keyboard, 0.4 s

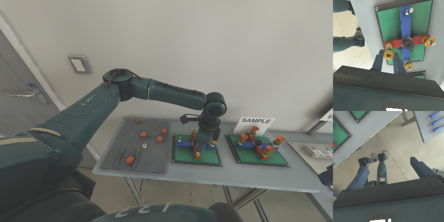R 380 244 70, 0 100 0, 91 0 -42, 110. L 143 396 277, 0 100 0, 46 0 89, 25. Base. Camera 502, 0 61 80, 100 0 0

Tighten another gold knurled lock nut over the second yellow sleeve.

L> f18 x25
